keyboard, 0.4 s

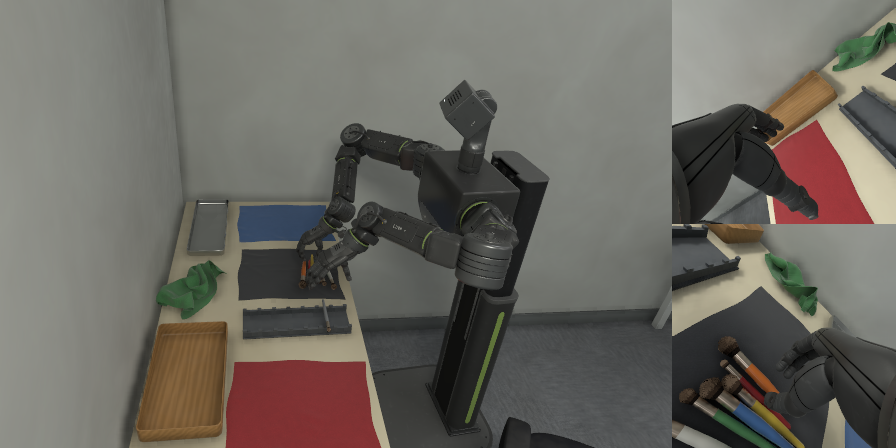R -14 999 1400, 0 100 -2, -99 0 -15, 26, tips 13 20 105, 18 59 105, 4 58 105, -10 59 102, -23 61 92. L 42 779 1005, 0 100 0, 98 0 22, 81, tips 13 10 103, 18 -89 104, 3 -90 105, -11 -90 102, -24 -88 86. Base. Camera 1069, 4 52 85, 100 -7 0

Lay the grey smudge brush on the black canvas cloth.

R> d20 r7 s78
